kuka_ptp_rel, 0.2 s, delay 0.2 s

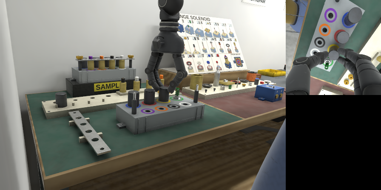R joints 119 25 -111 125 -69 16 166, 591 -37 104, 0 0 -100, 92 38 0, 25, tips 0 -25 176, 15 22 178, -15 23 178. Torso joints 604. Base. Camera 55 386 268, 81 -51 -28, -52 -85 4

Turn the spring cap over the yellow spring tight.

PTP_REL {A1 0.88, A2 -0.12, A3 -0.98, A4 -0.05, A5 1.04, A6 0.46, A7 -15.94}
GRIP(31.2)
SET_thumb({thumb_x 0.0, thumb_y -2.7, thumb_z 0.6})
SET_index({index_x 0.0, index_y 2.6, index_z 0.3})
SET_middle({middle_x 0.0, middle_y 2.9, middle_z 0.0})
